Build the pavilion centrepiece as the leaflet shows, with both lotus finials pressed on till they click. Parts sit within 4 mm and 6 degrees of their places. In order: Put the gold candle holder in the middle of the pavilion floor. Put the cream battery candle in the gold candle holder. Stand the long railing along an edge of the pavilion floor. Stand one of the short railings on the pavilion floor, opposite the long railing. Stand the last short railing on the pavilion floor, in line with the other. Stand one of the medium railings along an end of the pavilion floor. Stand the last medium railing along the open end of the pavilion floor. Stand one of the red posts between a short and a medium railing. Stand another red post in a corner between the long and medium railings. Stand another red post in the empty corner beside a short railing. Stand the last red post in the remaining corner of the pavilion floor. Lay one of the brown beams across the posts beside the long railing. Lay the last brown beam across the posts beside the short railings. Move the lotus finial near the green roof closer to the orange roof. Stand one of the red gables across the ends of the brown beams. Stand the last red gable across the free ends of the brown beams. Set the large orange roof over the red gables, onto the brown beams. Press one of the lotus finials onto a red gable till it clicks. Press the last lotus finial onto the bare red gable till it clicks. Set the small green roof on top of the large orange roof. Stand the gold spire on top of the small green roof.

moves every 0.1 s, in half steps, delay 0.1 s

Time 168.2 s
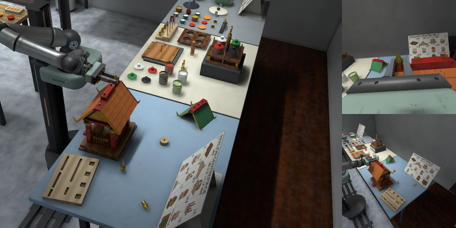C541 R465747578595510470470500405021e325719617

R500490500
hold
hold
hold
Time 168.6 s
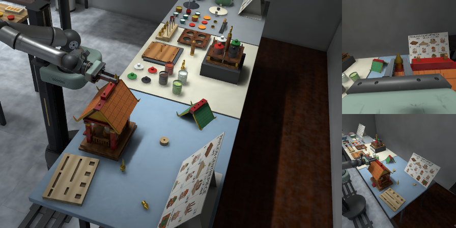C541 R465745578595511470470501405021e325717618

R500504500
R500510500
R500508500
R500504500500500500516
R500500500
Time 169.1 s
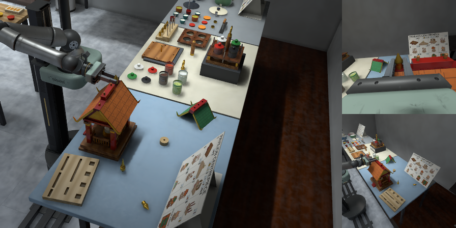C541 R465747578595511470470501405021e325718617

hold
hold
R500498500
R500484500
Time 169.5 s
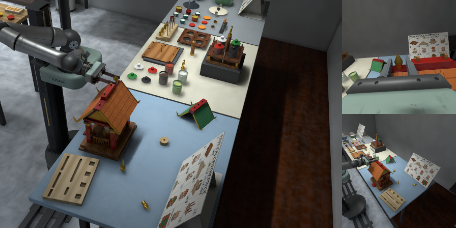C541 R465747578595511470470500405037e325718617

R500466500
R500452500
R500446500
R500454500
